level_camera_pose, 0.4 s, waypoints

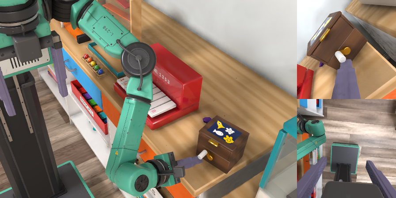R -186 357 426, 0 100 0, -83 0 -55, 80. L 144 726 598, 76 34 55, 24 63 -73, 0. Camera 766, 1 64 77, 100 -1 0
R453589357500600500417500445080 L536681400576534555524563427000

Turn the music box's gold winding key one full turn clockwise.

L537677399576534555477594473000
